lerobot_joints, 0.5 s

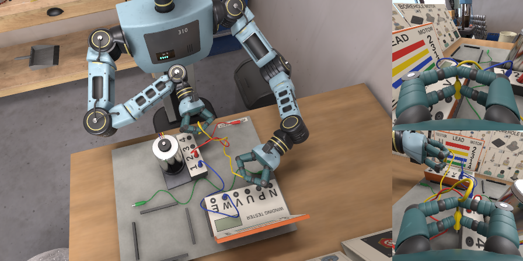R joints 67 24 -86 134 0 -105 165, 457 -10 132, 93 8 -36, 14 -98 16, 0, tips 19 -5 108, 19 6 108, -19 11 107, -19 -11 107. L joints 52 26 -35 73 101 -56 31, 647 48 141, 36 -89 -27, -93 -36 -5, 0, tips 19 5 109, 19 -7 109, -19 -10 107, -19 11 107. Torso joints 598. Base. Camera 818 -99 848, -47 9 -88, 31 95 -7
{"right_j1.pos": 66.9, "right_j2.pos": 24.1, "right_j3.pos": -85.7, "right_j4.pos": 133.8, "right_j5.pos": 0.0, "right_j6.pos": -105.3, "right_j7.pos": 164.6, "right_grip.pos": 0, "right_thumb_x.pos": 18.6, "right_thumb_y.pos": -4.8, "right_thumb_z.pos": 107.6, "right_index_x.pos": 18.6, "right_index_y.pos": 6.4, "right_index_z.pos": 108.3, "right_middle_x.pos": -18.6, "right_middle_y.pos": 10.5, "right_middle_z.pos": 107.3, "right_ring_x.pos": -18.6, "right_ring_y.pos": -11.1, "right_ring_z.pos": 106.8, "left_j1.pos": 52.0, "left_j2.pos": 25.7, "left_j3.pos": -35.3, "left_j4.pos": 72.7, "left_j5.pos": 101.2, "left_j6.pos": -55.5, "left_j7.pos": 31.3, "left_grip.pos": 0, "left_thumb_x.pos": 18.6, "left_thumb_y.pos": 4.8, "left_thumb_z.pos": 109.2, "left_index_x.pos": 18.6, "left_index_y.pos": -7.1, "left_index_z.pos": 109.0, "left_middle_x.pos": -18.6, "left_middle_y.pos": -10.4, "left_middle_z.pos": 107.2, "left_ring_x.pos": -18.6, "left_ring_y.pos": 11.2, "left_ring_z.pos": 107.4, "t1.pos": 598.0, "forward.pos": 0.0, "left.pos": 0.0, "turn_left.pos": 0.0}

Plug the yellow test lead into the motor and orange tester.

{"right_j1.pos": 53.1, "right_j2.pos": 15.1, "right_j3.pos": -86.7, "right_j4.pos": 120.9, "right_j5.pos": -35.0, "right_j6.pos": -113.5, "right_j7.pos": 164.3, "right_grip.pos": 0, "right_thumb_x.pos": 18.6, "right_thumb_y.pos": 5.1, "right_thumb_z.pos": 99.4, "right_index_x.pos": 18.6, "right_index_y.pos": -9.8, "right_index_z.pos": 93.0, "right_middle_x.pos": -18.6, "right_middle_y.pos": -5.3, "right_middle_z.pos": 93.3, "right_ring_x.pos": -18.6, "right_ring_y.pos": 4.7, "right_ring_z.pos": 93.2, "left_j1.pos": 45.9, "left_j2.pos": 16.2, "left_j3.pos": -28.6, "left_j4.pos": 65.7, "left_j5.pos": 108.3, "left_j6.pos": -47.9, "left_j7.pos": 18.0, "left_grip.pos": 0, "left_thumb_x.pos": 18.6, "left_thumb_y.pos": -7.1, "left_thumb_z.pos": 97.5, "left_index_x.pos": 18.6, "left_index_y.pos": 11.3, "left_index_z.pos": 91.6, "left_middle_x.pos": -18.6, "left_middle_y.pos": 4.8, "left_middle_z.pos": 94.5, "left_ring_x.pos": -18.6, "left_ring_y.pos": -4.8, "left_ring_z.pos": 93.7, "t1.pos": 597.5, "forward.pos": 0.0, "left.pos": -0.1, "turn_left.pos": 0.0}
